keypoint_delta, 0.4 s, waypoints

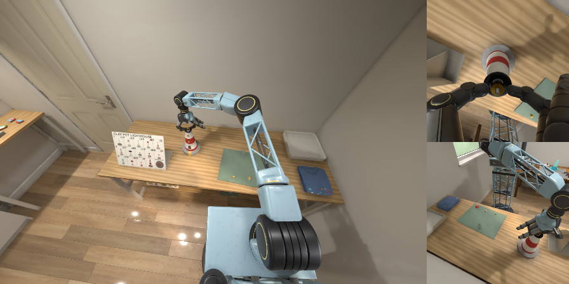R -201 818 790, 0 100 -1, 96 1 29, 34, tips 0 -30 158, 30 123 158, 0 28 160, -30 123 158. Camera 1085, 0 78 63, 100 0 0

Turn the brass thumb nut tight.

R500500500522500476476501525t500500499i500503497m500500500r500502499
